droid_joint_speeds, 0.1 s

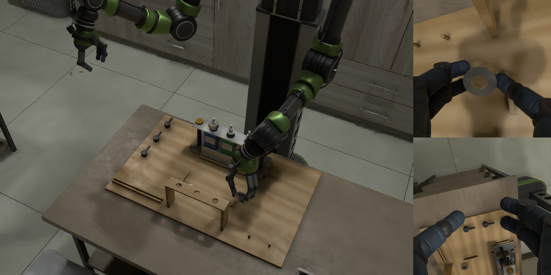R joints 38 18 108 16 -98 154, 477 -501 323, -14 1 -99, -99 9 14, 39, tips 0 -28 145, 12 28 147, -12 28 146. L joints -8 8 79 29 -71 67, 596 125 92, 47 15 -87, -22 -94 -28, 26, tips 0 22 144, 12 -22 146, -12 -22 146. Torso joints 785. Base. Camera 1427 415 1298, -61 -31 -73, -46 89 1

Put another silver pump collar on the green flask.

[0.00, 0.00, 0.01, 0.00, 0.00, 0.00, 0.69, 0.000, 0.000, 0.000, 0.000, 0.000, 0.000, 0.000, 0.000, 0.000, -0.12, -0.30, 0.58, -0.36, -0.34, -0.99, 0.91, 0.000, 0.000, 0.000, 0.000, 0.000, 0.000, 0.000, 0.000, 0.000, 0.000, 0.000, 0.000, 0.00]
